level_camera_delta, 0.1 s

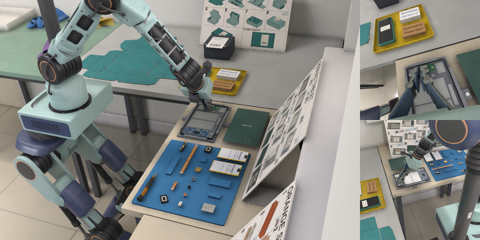R 36 829 1296, 21 81 55, 93 1 -37, 4. Base. Camera 1642, -4 57 82, 100 8 0

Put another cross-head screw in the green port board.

R500499500500500500502
